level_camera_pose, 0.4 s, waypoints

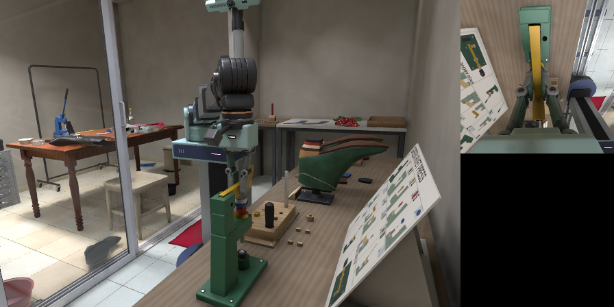R 13 207 611, 0 100 0, -88 0 48, 12. Base. Camera 420, -1 22 98, 100 3 0
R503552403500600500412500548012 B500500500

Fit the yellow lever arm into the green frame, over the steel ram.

R503554402500600500412500548000 B499500500
